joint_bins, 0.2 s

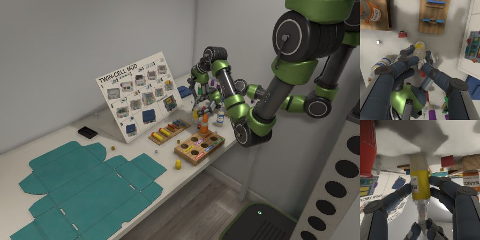R joints -15 -5 98 42 -31 -152, 523 56 878, 16 89 -43, -98 18 0, 25, tips 0 -21 145, 12 22 146, -12 21 147. L joints -24 10 115 -15 -87 -161, 524 57 950, 0 0 -100, 100 -1 0, 7, tips 0 11 145, 12 -10 148, -12 -16 146. Torso joints 628. Base. Camera -121 891 1545, 55 -61 -57, -73 -69 3

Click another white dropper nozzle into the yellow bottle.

128 128 128 128 128 128 21 128 128 128 128 128 128 128 128 128 127 138 113 127 113 125 0 128 128 128 128 128 128 128 128 128 128 128 128 128
